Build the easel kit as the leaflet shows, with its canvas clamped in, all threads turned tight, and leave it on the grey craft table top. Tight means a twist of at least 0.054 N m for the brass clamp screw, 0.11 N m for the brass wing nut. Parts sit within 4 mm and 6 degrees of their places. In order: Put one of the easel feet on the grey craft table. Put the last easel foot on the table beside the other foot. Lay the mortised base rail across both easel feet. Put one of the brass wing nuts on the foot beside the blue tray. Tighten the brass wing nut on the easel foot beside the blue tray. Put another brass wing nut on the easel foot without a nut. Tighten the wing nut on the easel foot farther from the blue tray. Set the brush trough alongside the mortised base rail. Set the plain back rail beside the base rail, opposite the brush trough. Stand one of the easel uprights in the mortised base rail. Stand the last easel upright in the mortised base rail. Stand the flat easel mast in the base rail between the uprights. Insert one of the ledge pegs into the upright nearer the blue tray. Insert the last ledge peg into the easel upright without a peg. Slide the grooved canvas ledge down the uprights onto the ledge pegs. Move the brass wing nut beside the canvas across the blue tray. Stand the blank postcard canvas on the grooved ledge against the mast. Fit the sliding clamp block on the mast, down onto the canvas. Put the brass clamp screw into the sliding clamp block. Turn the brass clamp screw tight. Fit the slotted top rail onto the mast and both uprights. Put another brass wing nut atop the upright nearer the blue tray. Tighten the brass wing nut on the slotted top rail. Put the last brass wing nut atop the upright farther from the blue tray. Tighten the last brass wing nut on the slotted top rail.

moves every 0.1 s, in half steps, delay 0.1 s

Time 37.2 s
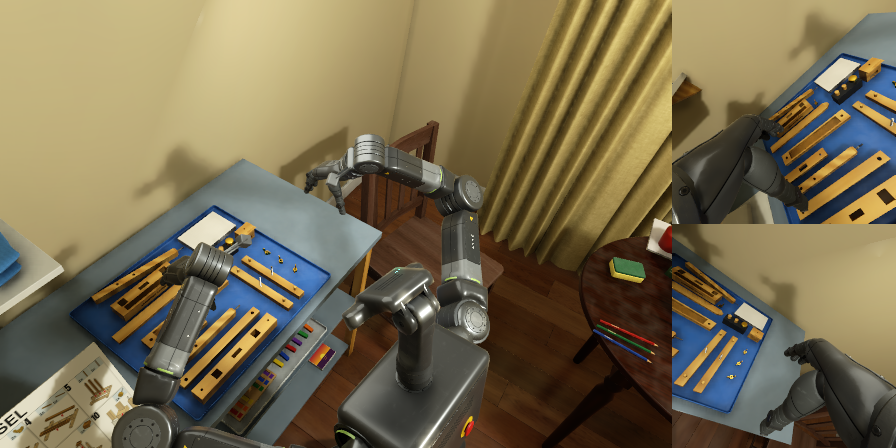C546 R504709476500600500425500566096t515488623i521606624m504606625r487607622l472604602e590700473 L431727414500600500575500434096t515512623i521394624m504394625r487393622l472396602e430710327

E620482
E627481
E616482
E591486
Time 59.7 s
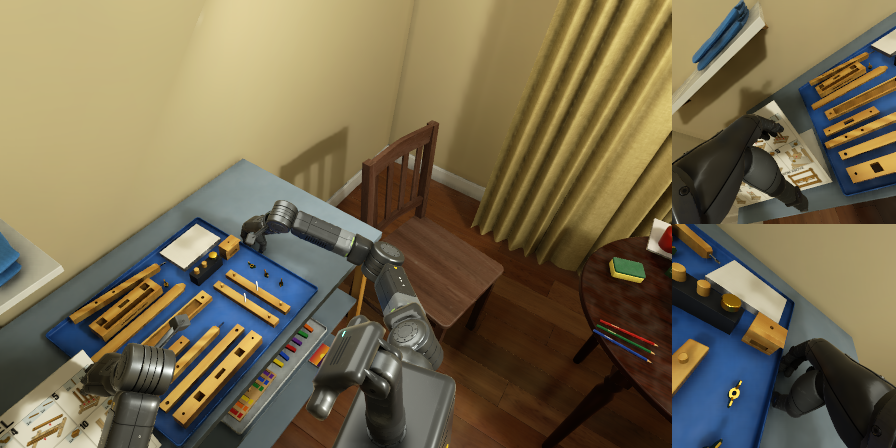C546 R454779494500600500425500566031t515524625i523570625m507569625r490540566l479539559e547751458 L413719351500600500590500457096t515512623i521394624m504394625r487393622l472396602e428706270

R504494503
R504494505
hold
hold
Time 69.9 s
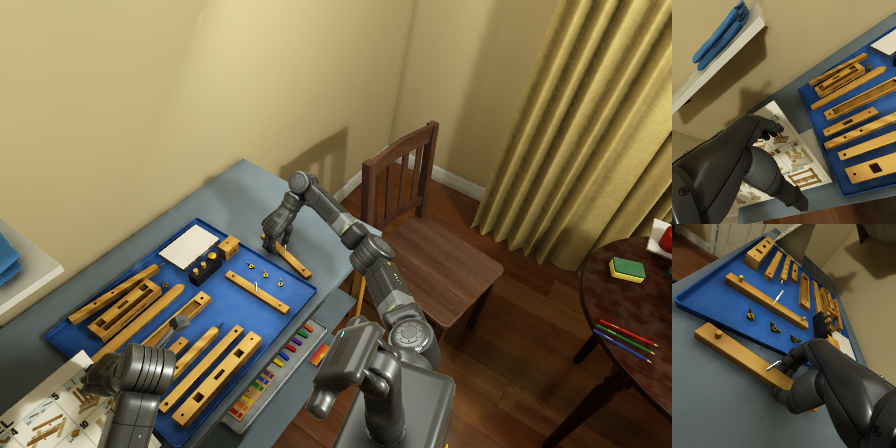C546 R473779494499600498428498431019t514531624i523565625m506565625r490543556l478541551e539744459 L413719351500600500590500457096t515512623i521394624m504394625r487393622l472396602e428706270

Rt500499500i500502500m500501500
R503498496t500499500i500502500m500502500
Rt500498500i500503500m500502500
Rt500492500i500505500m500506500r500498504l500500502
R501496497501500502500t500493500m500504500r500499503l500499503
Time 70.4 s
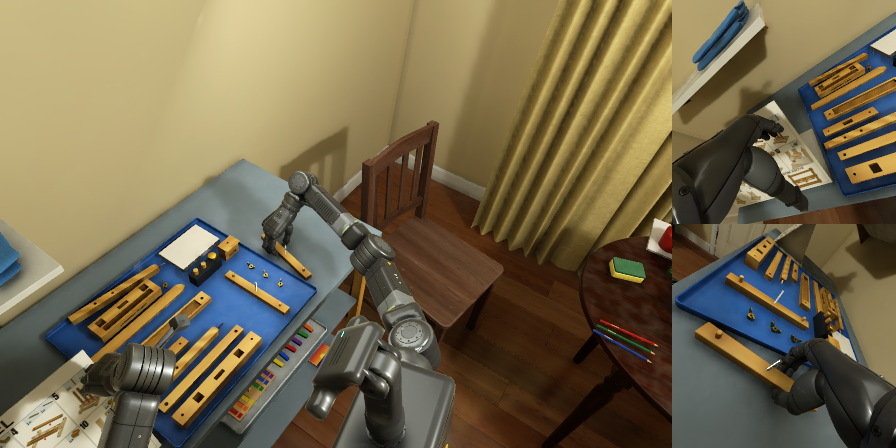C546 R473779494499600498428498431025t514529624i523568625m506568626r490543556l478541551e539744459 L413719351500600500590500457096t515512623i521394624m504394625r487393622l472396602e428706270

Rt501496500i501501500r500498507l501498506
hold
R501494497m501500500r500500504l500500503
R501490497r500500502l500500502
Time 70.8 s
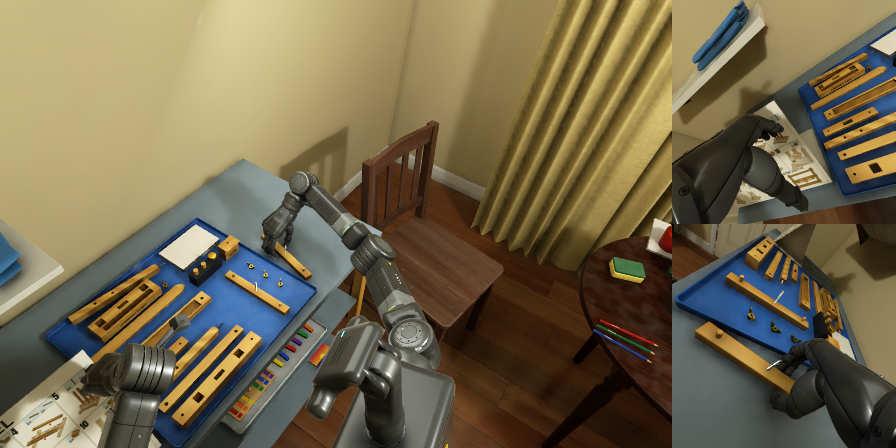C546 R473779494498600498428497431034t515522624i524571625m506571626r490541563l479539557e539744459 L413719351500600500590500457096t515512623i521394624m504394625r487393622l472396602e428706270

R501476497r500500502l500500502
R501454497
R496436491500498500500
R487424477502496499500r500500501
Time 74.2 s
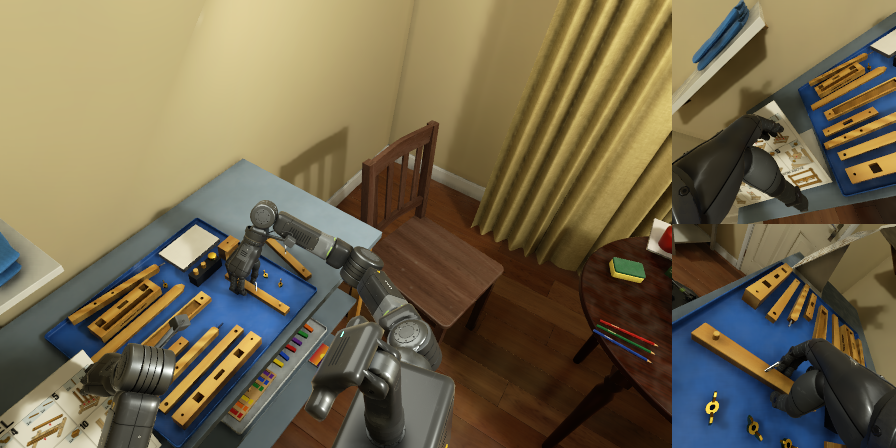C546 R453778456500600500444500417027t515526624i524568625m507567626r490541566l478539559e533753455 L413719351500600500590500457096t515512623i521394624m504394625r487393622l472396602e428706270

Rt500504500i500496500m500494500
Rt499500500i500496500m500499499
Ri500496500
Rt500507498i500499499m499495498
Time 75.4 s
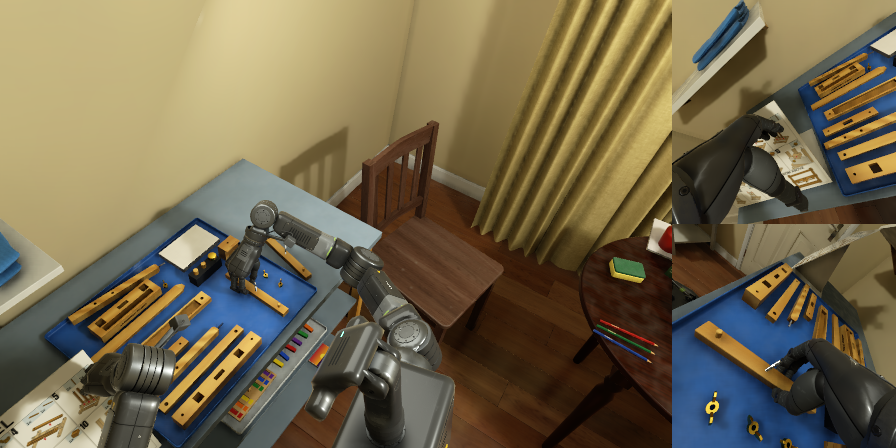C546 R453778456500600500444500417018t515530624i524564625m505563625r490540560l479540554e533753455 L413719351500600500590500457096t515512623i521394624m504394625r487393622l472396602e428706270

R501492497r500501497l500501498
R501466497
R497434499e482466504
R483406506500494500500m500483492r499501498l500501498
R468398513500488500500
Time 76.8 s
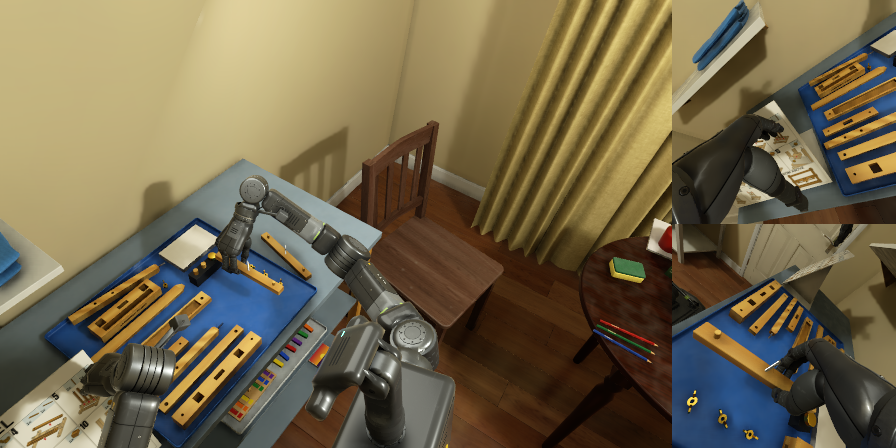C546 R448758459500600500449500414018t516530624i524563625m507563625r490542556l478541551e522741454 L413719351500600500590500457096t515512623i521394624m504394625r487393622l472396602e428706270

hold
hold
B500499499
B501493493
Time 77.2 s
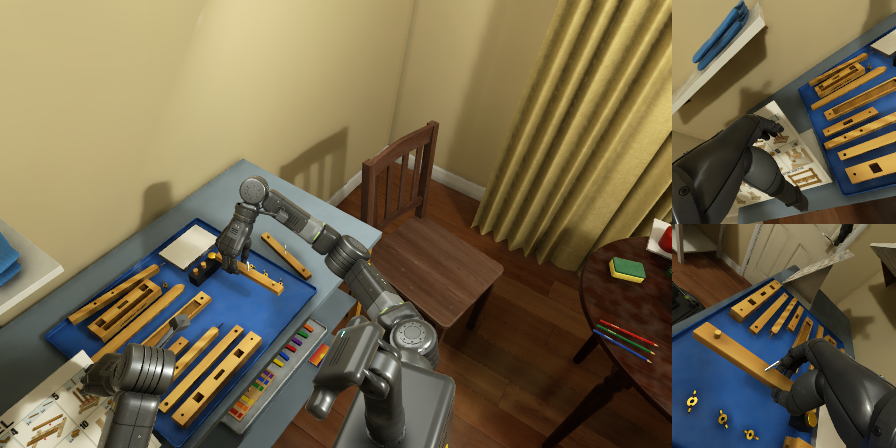C546 R448759459500600500449500414018t516530624i524563625m507563625r490542556l478541551e522741454 L413719351500600500590500457096t515512623i521394624m504394625r487393622l472396602e428706270

B503481482
B505468469
B507457458
B508448450
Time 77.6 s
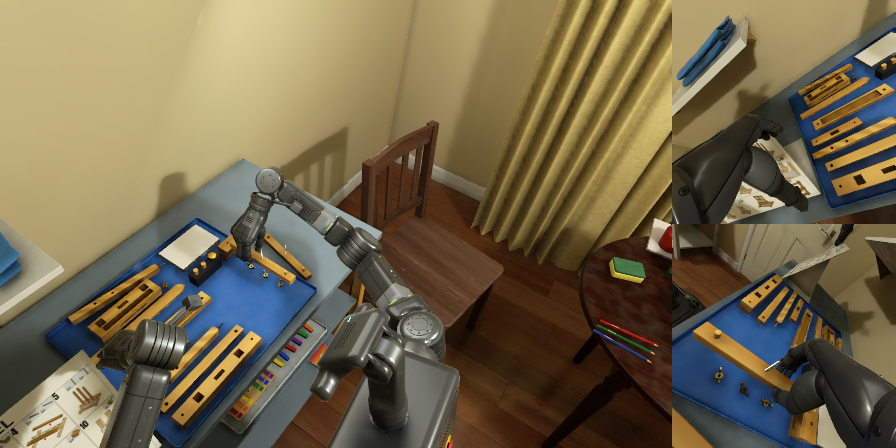C546 R460758473500600500443500418018t516530624i524563625m507563625r490542556l478541551e530741462 L418720368500600500587500452096t515512623i521394624m504394625r487393622l472396602e428706283

R503498501498500501500 B508442445
B508441444
B508444445
B507450451
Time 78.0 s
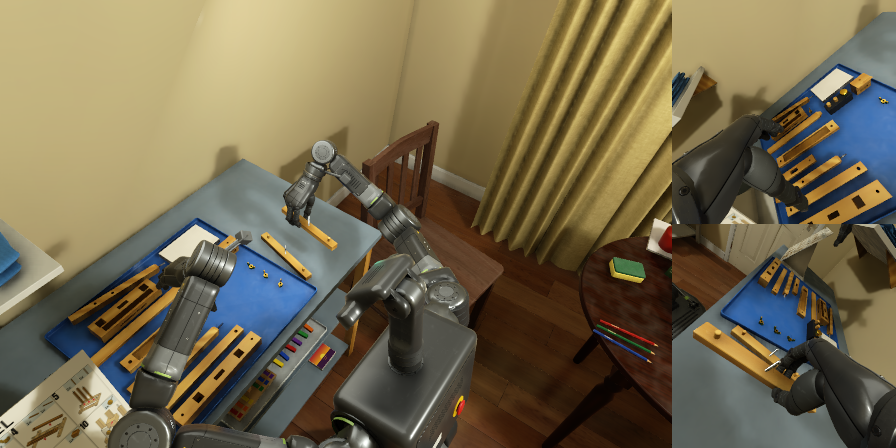C546 R494759509500600499431499428018t516530624i524563625m507563625r490542556l478541551e560741485 L436719412500600500578500438096t515512623i521394624m504394625r487393622l472396602e431706324

B506459460
R498494491 B504469471
B502483483
hold
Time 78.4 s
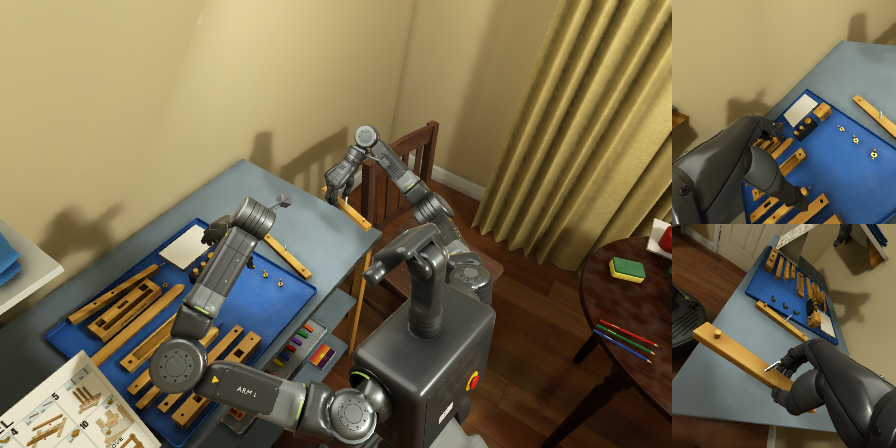C546 R520759530499600499423499436018t516530624i524563625m507563625r490542556l478541551e586741500 L452719440500600499571500430096t515512623i521394624m504394625r487393622l472396602e438706356

hold
hold
hold
hold
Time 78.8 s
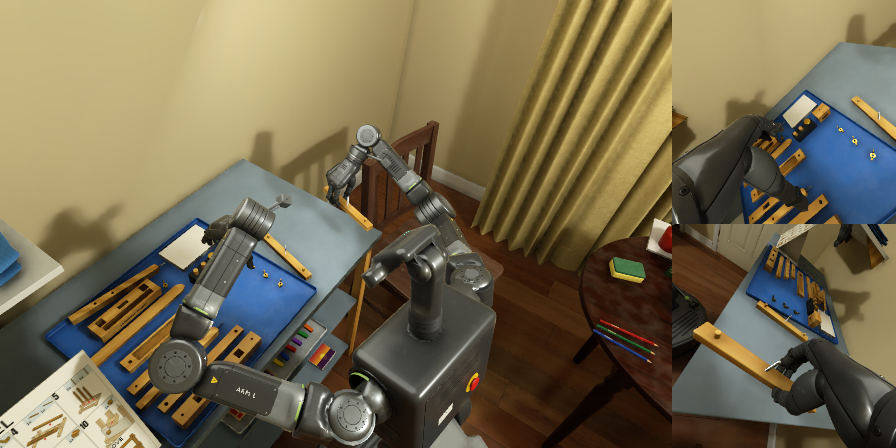C546 R520758529500600500423500436018t516530624i524563625m507563625r490542556l478541551e588741500 L451720439500600500571500430096t515512623i521394624m504394625r487393622l472396602e438706358

hold
hold
hold
R490538510500496500500
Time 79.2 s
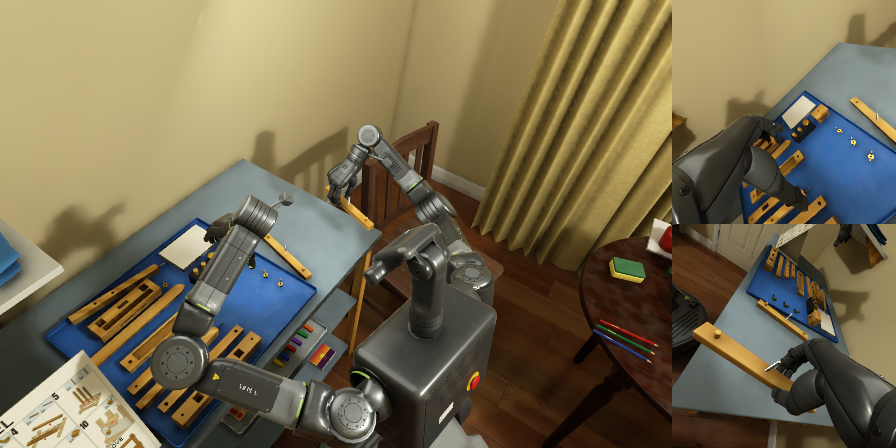C546 R521759530499600499423499436018t516530624i524563625m507563625r490542556l478541551e588741501 L452719440500600500571500430096t515512623i521394624m504394625r487393622l472396602e438706358

R483578520500492500500
R483590520500492500500
R489568511
R496536501501498501500
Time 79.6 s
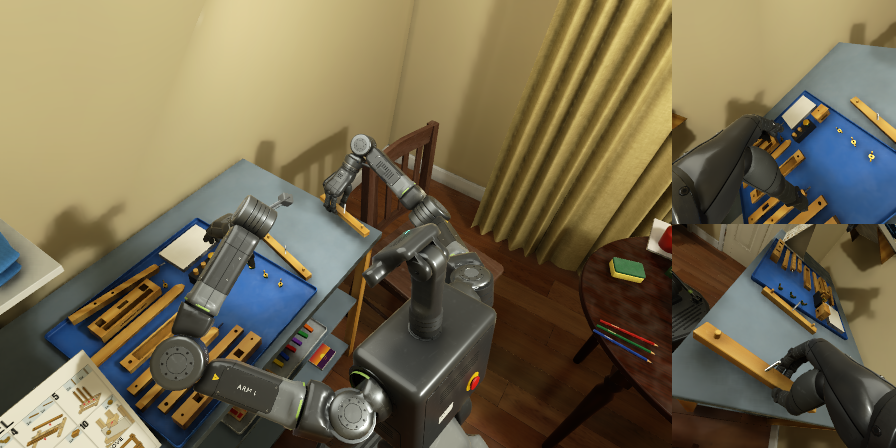C546 R518773534500600499426499433018t516530624i524563625m507563625r490542556l478541551e584744500 L451720440500600500571500430096t515512623i521394624m504394625r487393622l472396602e438706358

Rt502529488m499482491r500501500
hold
hold
hold
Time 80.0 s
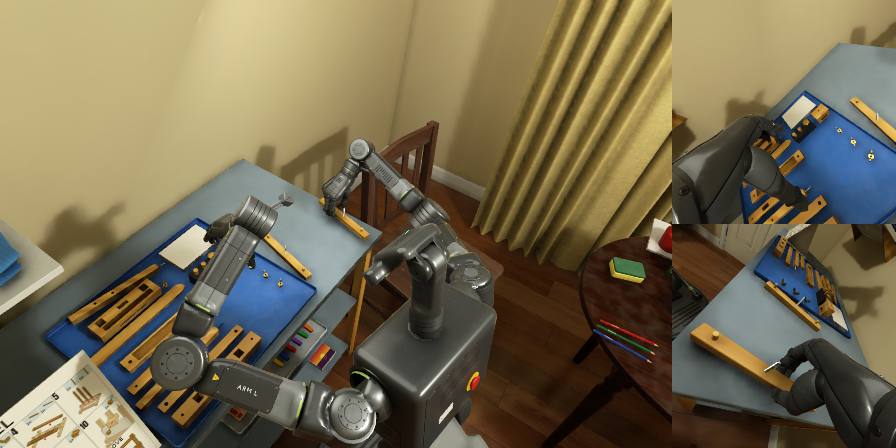C546 R517776534499600500426499433018t516530624i524563625m508563625r490542556l478541551e584746499 L452719440500600500571500430096t515512623i521394624m504394625r487393622l472396602e438706358

hold
hold
R501494499
hold
hold
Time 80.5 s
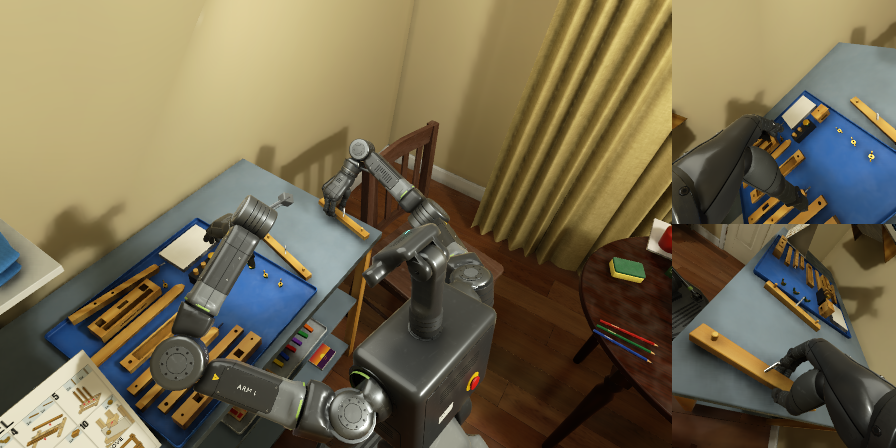C546 R517776534499600500426499433018t516530624i524563625m509563625r490543556l478541551e584746499 L452719440500600500571500430096t515512623i521394624m504394625r487393622l472396602e438706358

Rt503529489i497487496
hold
hold
R500504497
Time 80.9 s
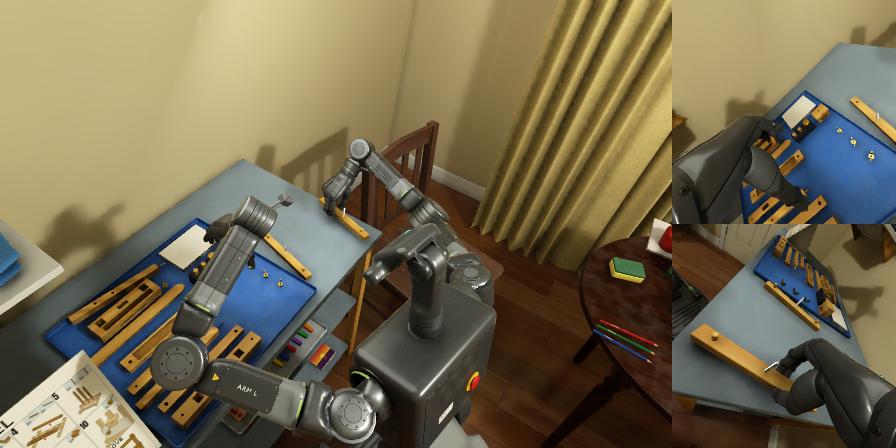C546 R517776534499600500426499433018t516529624i523563625m509562625r490543556l478541551e584746499 L452719440500600500571500430096t515512623i521394624m504394625r487393622l472396602e438706358

R497512497
R497516497500502500500
R497514497
hold
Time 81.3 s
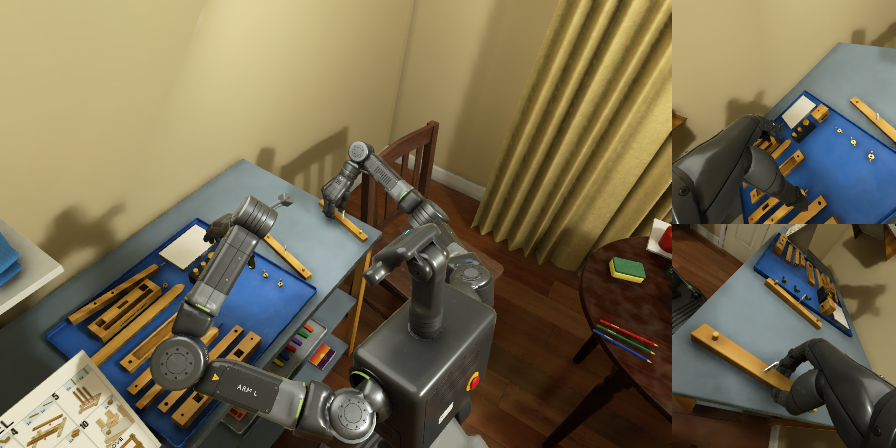C546 R517779534499600500426499433018t516529624i523563625m509562625r490543556l478541551e584747499 L452719440500600500571500430096t515512623i521394624m504394625r487393622l472396602e438706358

R500500497
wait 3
R500498497500498500500
hold
R499500499500498500500
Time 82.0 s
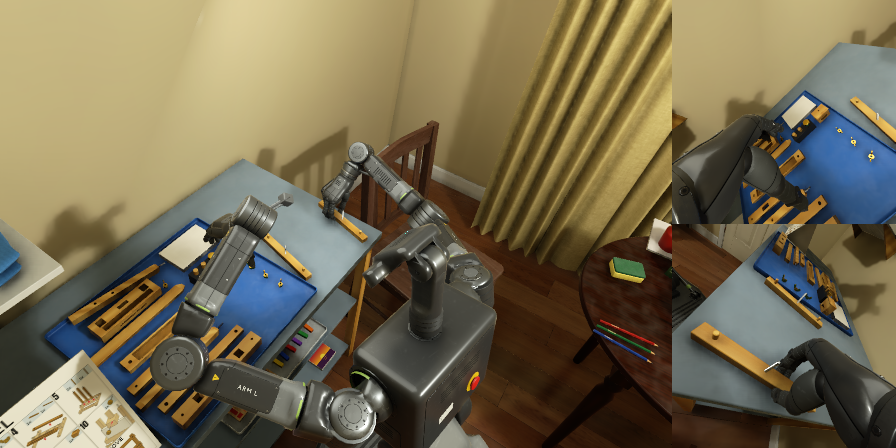C546 R517779534499600500426499433018t516529624i523563625m509562625r490543556l478541551e584747499 L452719440500600500571500430096t515512623i521394624m504394625r487393622l472396602e438706358

R499500499500498500500
hold
hold
R500498497
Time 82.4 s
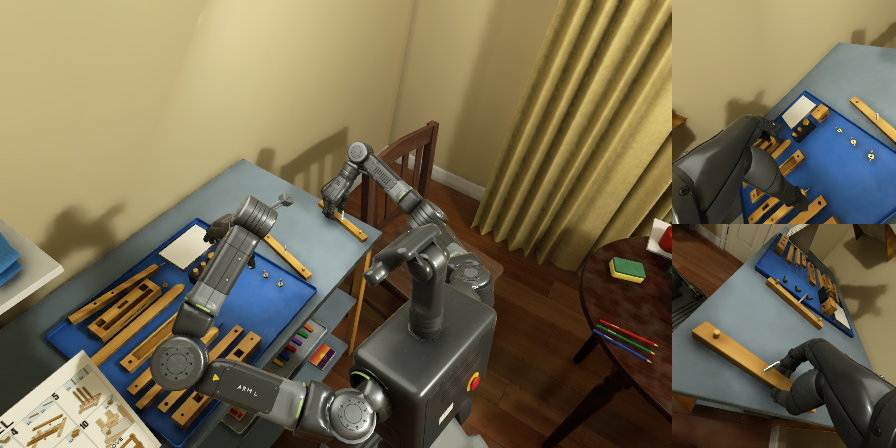C546 R517779534499600499427499432018t517529624i523563625m509562625r490543556l478541551e583747499 L452719440500600500571500430096t515512623i521394624m504394625r487393622l472396602e438706358

R500498497500498500500
hold
R499500499500498500500
hold
hold
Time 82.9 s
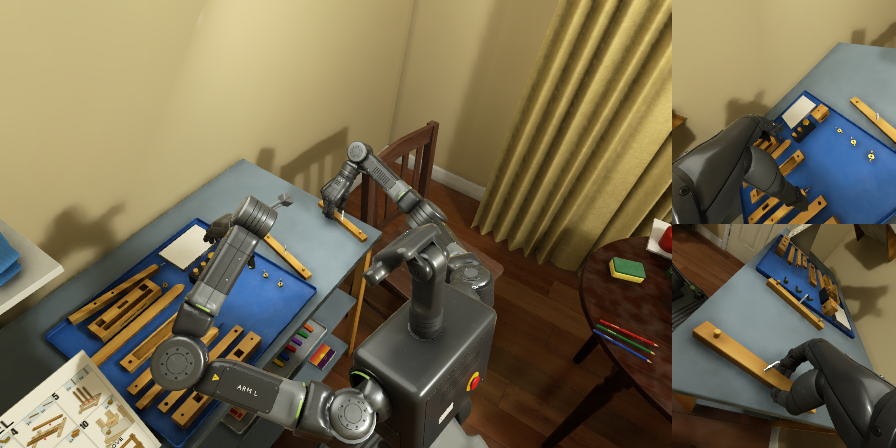C546 R517779534499600499427499431018t517529624i523563625m509562625r490543556l478541551e582747499 L452719440500600500571500430096t515512623i521394624m504394625r487393622l472396602e438706358

R501500499
Ri499488496m496482491
hold
Rt501516495i499494498m499490496
Rt501500500i499500500m503499500
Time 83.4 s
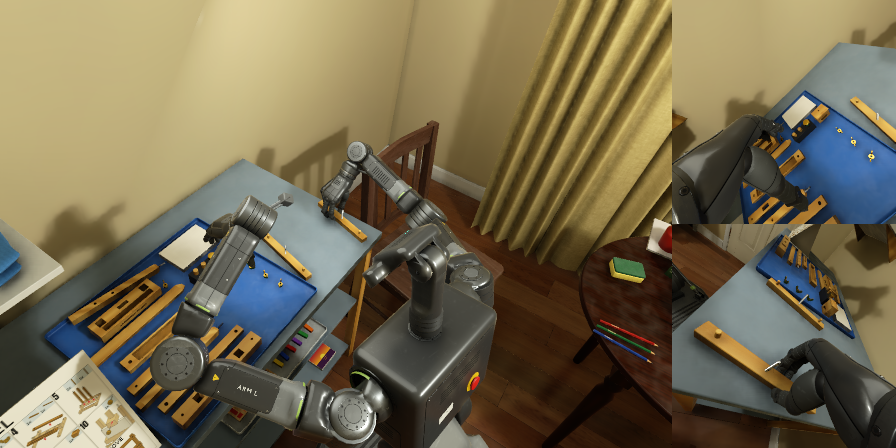C546 R516779534499600499427499431018t516529624i524563625m504562625r490543556l478541551e582746499 L452719440500600500571500430096t515512623i521394624m504394625r487393622l472396602e438706358

Rt501499500i500501500m503501500
Rt500499500i500502500m502502500
Rt500499500i500502500m501502500
Rt500498500i500503500m501503500
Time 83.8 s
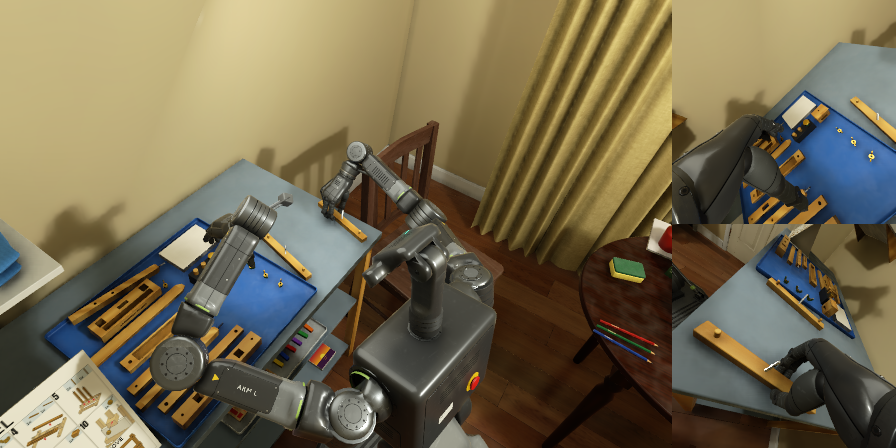C546 R516779534499600499427499431023t517527625i523565625m507564625r490543556l478541551e582747499 L451720440500600500571500430096t515512623i521394624m504394625r487393622l472396602e438706358

Rt499494500i500507500m501507500r500500503l500500502
Ri500505500m499506500r500499504l500499503
Rt499497500r500498507l501498506
Rt499500500l500499503
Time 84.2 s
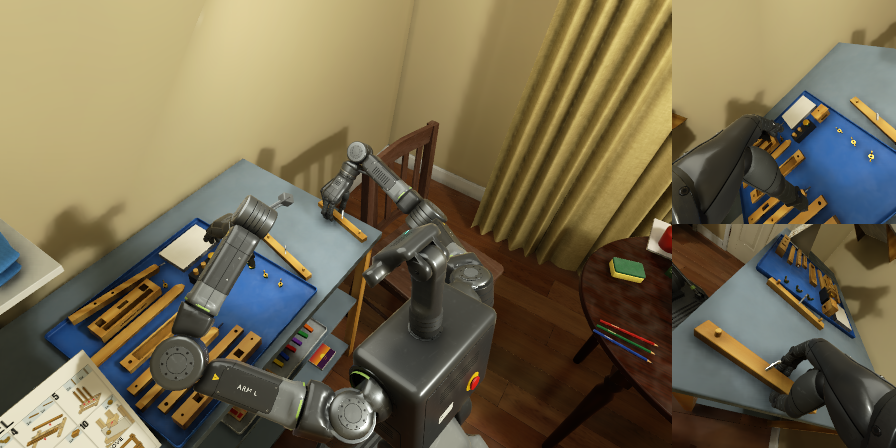C546 R517780534499600499427499431033t516522625i523571625m508570625r490542558l478541553e582747499 L452719440500600500571500430096t515512623i521394624m504394625r487393622l472396602e438706358

R500496497r500501503l500500502
R500494497m499500500r500500502l500500502
R500486497r500500502
R500472497
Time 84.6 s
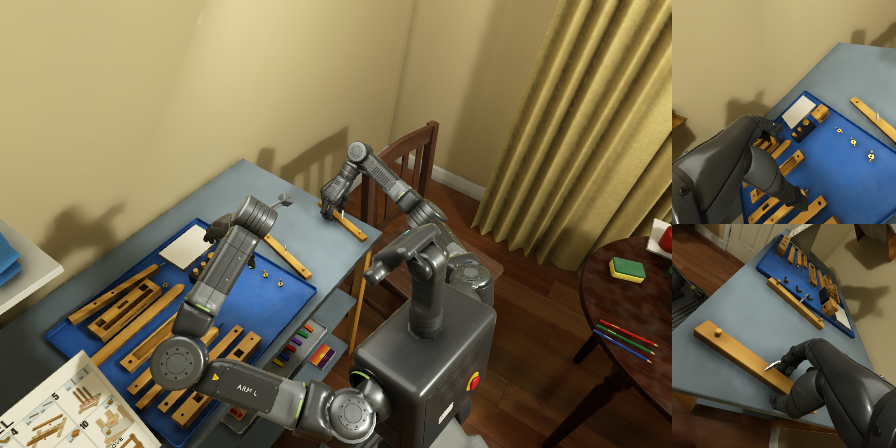C546 R517779534499600499427499431034t515522625i523571625m507571625r490541564l478540557e582747499 L452719440500600500571500430096t515512623i521394624m504394625r487393622l472396602e438706358

R500452497r500499501l501500501
R501432496r500499501l501500501
R501428496
R501442496l500500501
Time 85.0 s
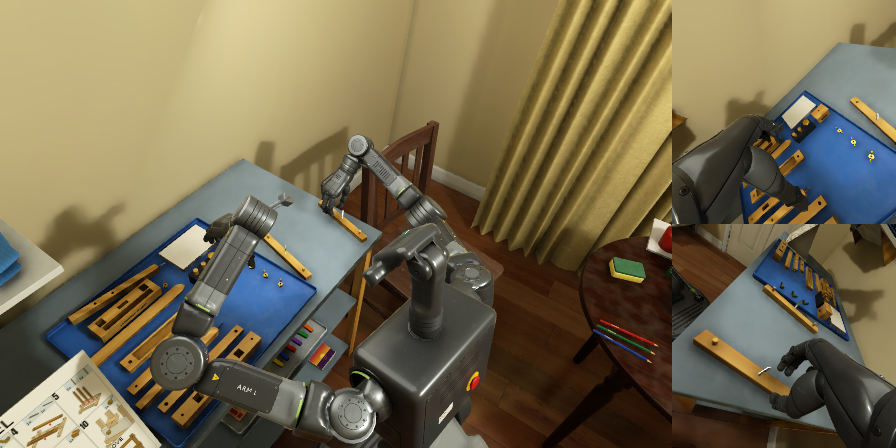C546 R516771534499600499427499431034t515522625i523571625m506571625r490540566l479540558e581743499 L452719440500600500571500430096t515512623i521394624m504394625r487393622l472396602e438706358

R500464497
hold
hold
hold
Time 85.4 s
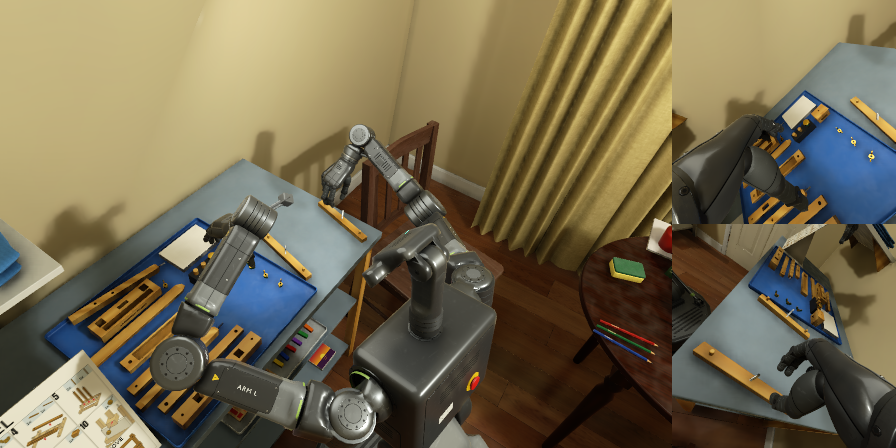C546 R516763534499600499427499431034t515522625i523571625m506571625r490540566l478540559e580739500 L452719440500600500571500430096t515512623i521394624m504394625r487393622l472396602e438706358

hold
hold
B498506500
B495517499
B491529499
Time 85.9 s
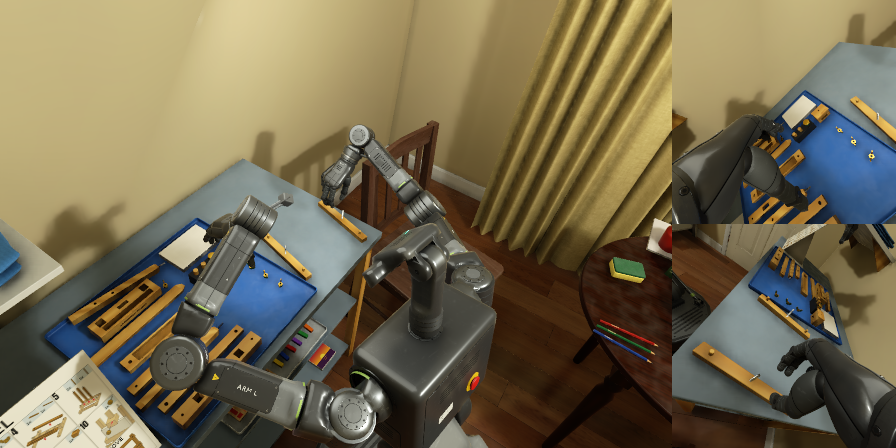C546 R516764533499600499427498431034t515522625i523571625m506571625r490540566l478540559e580739499 L451720439500600499571500430096t515512623i521394624m504394625r487393622l472396602e438706358

B487539499
B484549499
B482556498
B481560499
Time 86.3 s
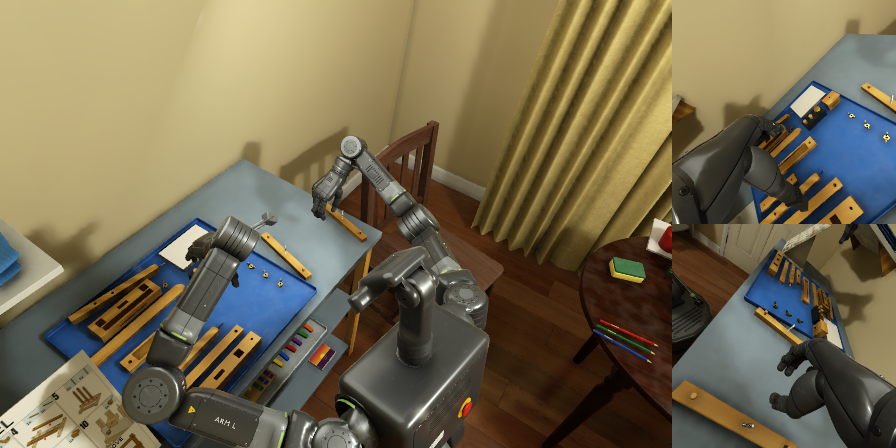C546 R508763516499600499427499431034t515522625i523571625m506571625r490540566l478540559e573739485 L443719422500600500571500429096t515512623i521394624m504394625r487393622l472396602e430706343

B480562499
B480562499
B481558498
R503498500 B483554499
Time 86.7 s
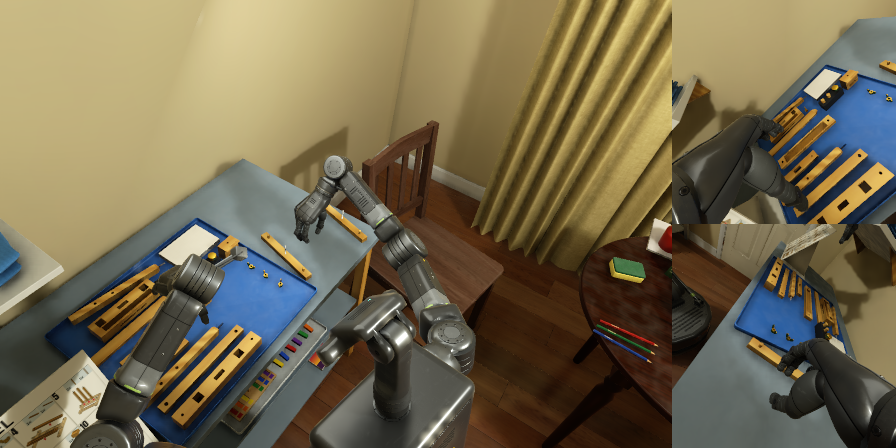C546 R496763491499600499427499432034t515522625i523571625m506571625r490540566l478540559e561739460 L430719398500600500570500429096t515512623i521394624m504394625r487393622l472396602e418706319

B485546499
B488537499
B491526499
B495515499
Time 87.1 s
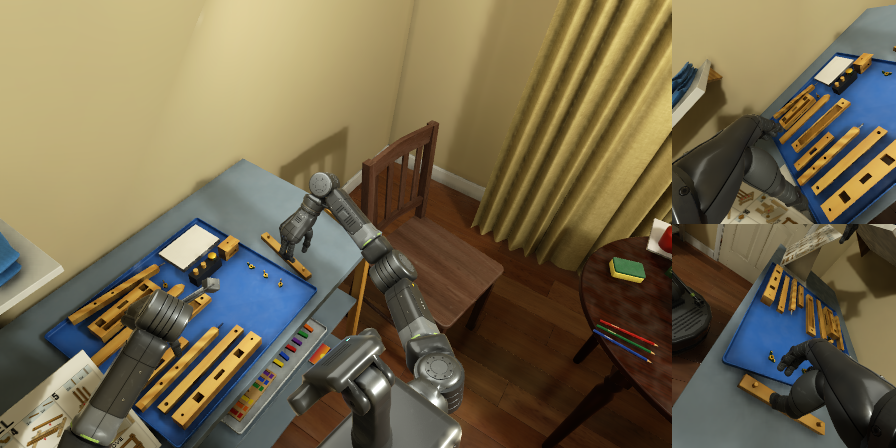C546 R487763474499600500427499432034t515522625i523571625m506571625r490540566l478540559e551739441 L421720380500600500570500429096t515512623i521394624m504394625r487393622l472396602e408706301

hold
hold
hold
hold
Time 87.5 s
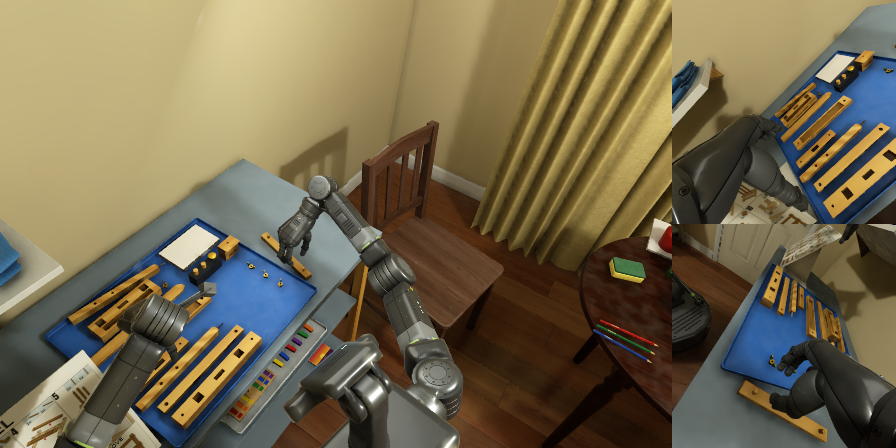C546 R487763472499600499426499432034t515522625i523571625m506571625r490540566l478540559e549739437 L420720379500600500570500429096t515512623i521394624m504394625r487393622l472396602e406706298

hold
hold
hold
hold
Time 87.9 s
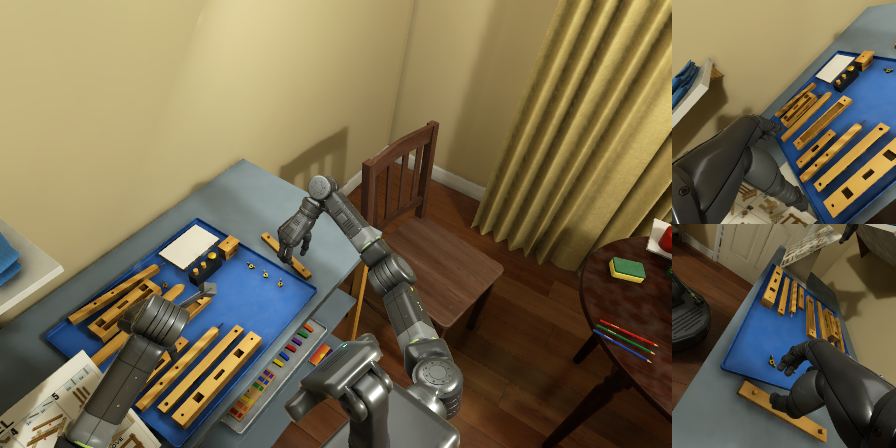C546 R487763472499600499427499432034t515522625i523571625m506571625r490540566l478540559e550739437 L420719379500600500570500429096t515512623i521394624m504394625r487393622l472396602e406706298

R494498483500506500500t500498500i500502500m500502500
R483498463500516500500
R470498434500528500500
R457498410500540500500
